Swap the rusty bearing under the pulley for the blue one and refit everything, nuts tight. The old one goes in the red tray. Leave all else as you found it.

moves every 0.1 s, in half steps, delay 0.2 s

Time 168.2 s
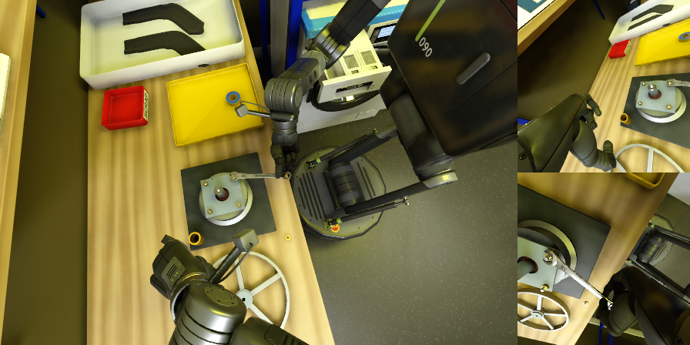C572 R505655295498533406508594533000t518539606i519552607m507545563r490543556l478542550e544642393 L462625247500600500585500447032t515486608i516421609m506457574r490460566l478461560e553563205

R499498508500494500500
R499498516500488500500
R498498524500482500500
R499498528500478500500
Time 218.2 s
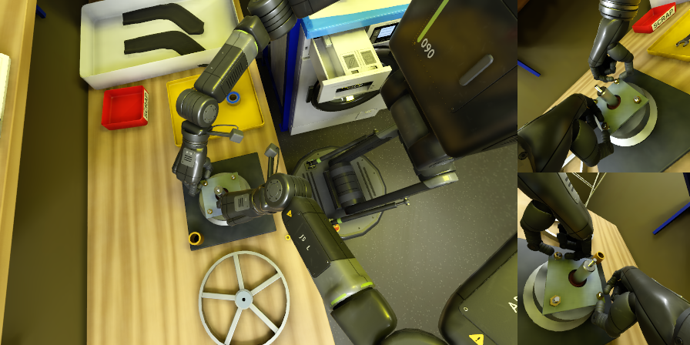C572 R452660297496600493462492408008t521531606i518565608m506543574r490541566l479539559e502608388 L477660278492600499599508509008t518469606i518437608m507457575r490460567l479461560e541583217

R490500463i501495498
R449494485
R448498521
R470498550i500500501
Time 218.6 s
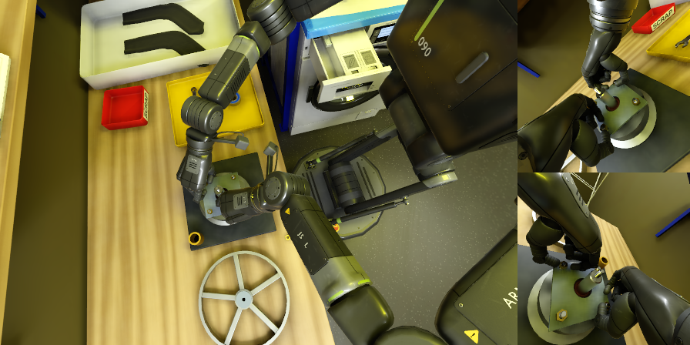C572 R455660292497600493463492407008t517531606i518563608m506543574r490541566l479539559e502609385 L477660279492600499599508509008t518469606i518437608m507457575r490460567l479461560e541583217

R504502552t492503499
R542502523t491503498e508508544
R553500481t498501500
R534500452t499500500
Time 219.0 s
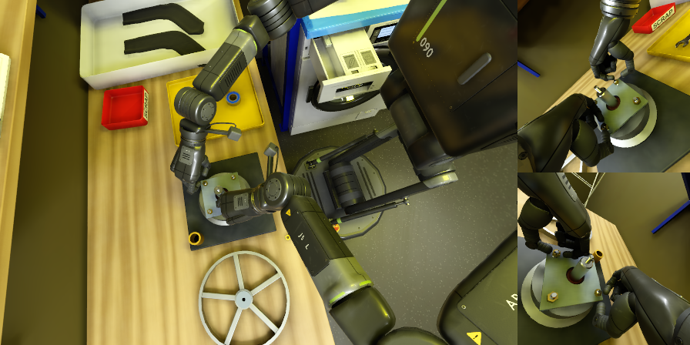C572 R451660297497600493462492408008t519530607i518563608m506543574r490541566l479539559e502608388 L477660278492600499599508509008t518469606i518437608m507457575r490460567l479461560e541583217

R500500453i501494497
R449494485
R447496522
R471500551 L498500504
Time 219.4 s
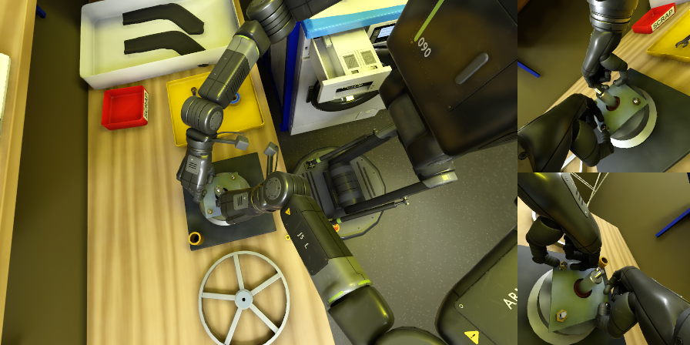C572 R455660291497600493463492408008t517531606i518563608m506543574r490541566l479539559e502609386 L477660279492600499599508509008t518469606i518437608m507457575r490460567l479461560e541583217

R504502552t490504499
R536502528t488503498
R551500482t498500499
R534500452t500499500
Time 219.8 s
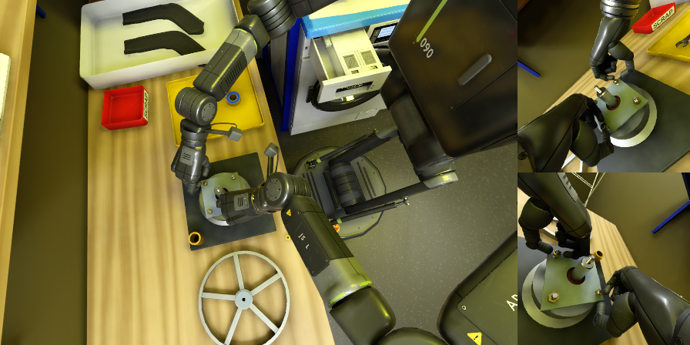C572 R451660297496600493462492408008t519531607i518563607m506543574r490541566l479539559e502608389 L478660278492600499599508509008t518469606i518437608m507457575r490460567l479461560e541583217

R502500452t501499501
R452494486i500498500
R448496521t501500500
R470500550t496503499e497490532
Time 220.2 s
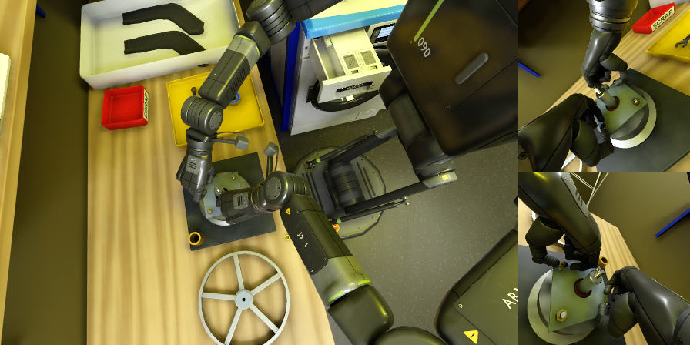C572 R455660291497600493463492408008t517531606i518563607m506543574r490541566l479539559e502609386 L477660279492600499599508509008t518469606i518437608m507457575r490460567l479461560e541583217

R504502552t491504498
R543500521t492503498
R549498489t499501500
R519500476i500499499
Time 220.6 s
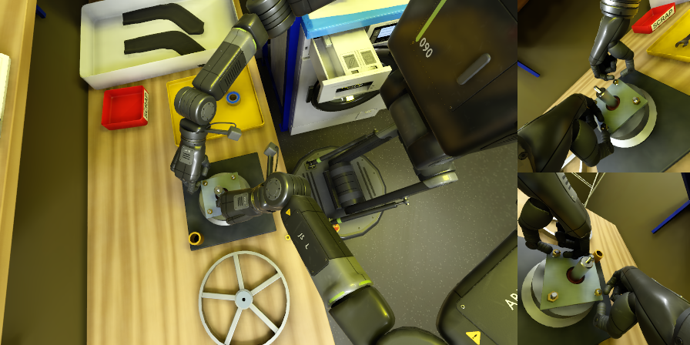C572 R452660298497600493463492408008t518531606i518563608m506543574r490541566l479539559e502608389 L477660279492600499599508509008t518469606i518437608m507457575r490460567l479461560e541583217

R503502473i501495497
Ri501496498
Rt500499500i500499500
R497498502
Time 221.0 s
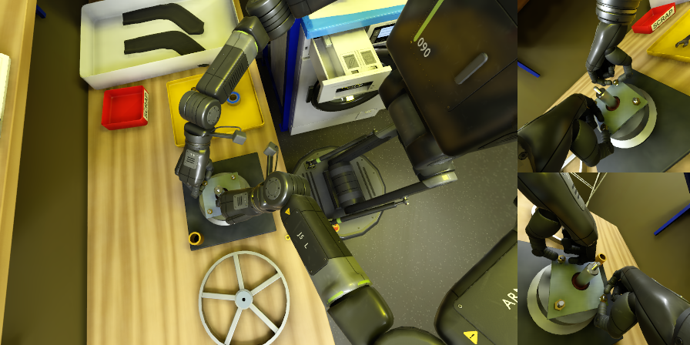C572 R454660294497600493463492408007t517531606i518564607m506543574r490541566l479539559e502608388 L477660279492600499599508509008t518469606i518437608m507457575r490460567l479461560e541583217

hold
hold
R514498485
R517498473
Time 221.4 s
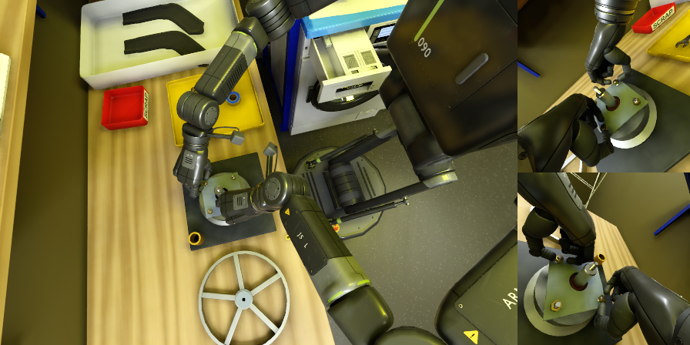C572 R453660294497600493463492407008t517530606i518563608m506543574r490541566l479539559e502608387 L477660279492600499599508509008t518469606i518437608m507457575r490460567l479461560e541583217

R490500483
R456498505t500502499
R461498534
R486498552t494503498
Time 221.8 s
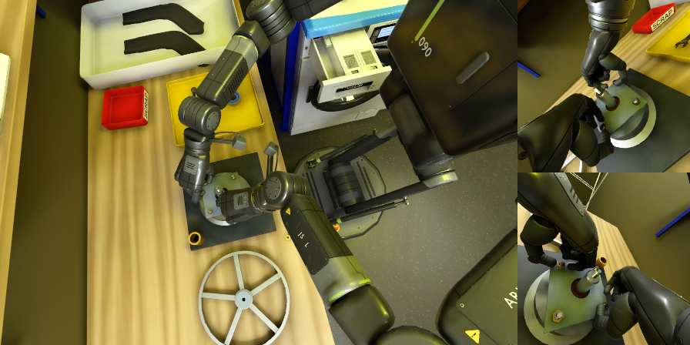C572 R454660291498600493463492407010t522528607i518563608m506543574r490541566l479539559e502608384 L477660279492600499599508509008t518469606i518437608m507457575r490460567l479461560e541583217

R528500531t493505497
R559500499t498501500
R544496465t499500501
R513500453t501499501
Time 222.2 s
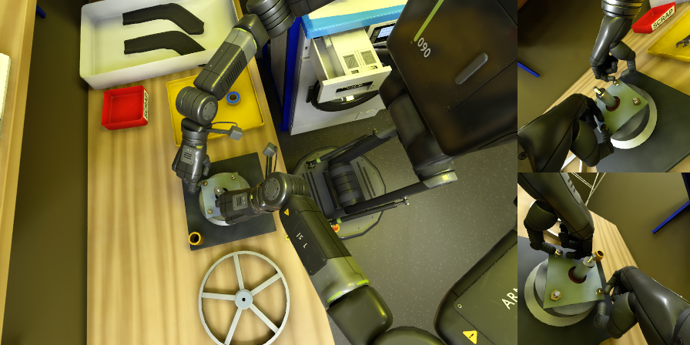C572 R452660298497600493463492408008t518531606i518563608m506543574r490541566l479539559e502608390 L477660279492600499599508509008t518469606i518437608m507457575r490460567l479461560e541583217

R461498474
R441498504
R460498537e492486513
R487500557t494503499
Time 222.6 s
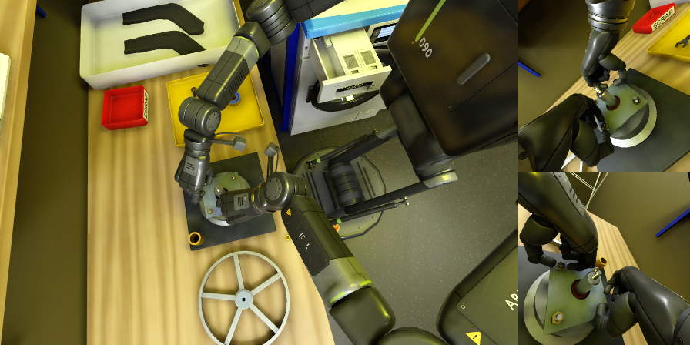C572 R454660291497600493463492407009t519529607i518564608m506543574r490541566l479539559e502609384 L478660278492600499599508509008t518469606i518437608m507457575r490460567l479461560e541583217

R521500545t490503499
R554500502t493502499
R541498465t497500500
R514500452t499499500
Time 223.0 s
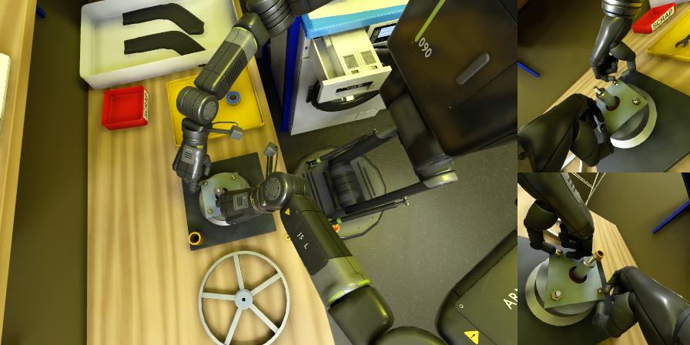C572 R453660298496600493462492408009t519531606i517566609m506543574r490541566l479539559e502608390 L477660279492600499599508508008t518469606i518437608m507457575r490460567l479461560e541583217

R465496473t501499500
R442496503
R459498538
R486502552t494503500
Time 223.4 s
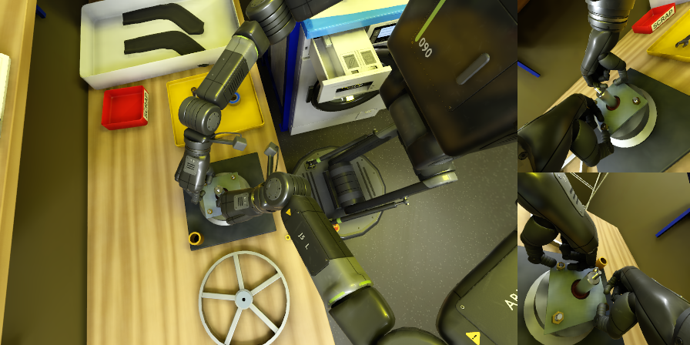C572 R454660291498600493463493407010t522529606i518564608m506543574r490541566l479539559e502608385 L478660278492600499599508509008t518469606i518437608m507457575r490460567l479461560e541583217

R523504538t490504499
R557502500
R534496482t499500500
R499500481
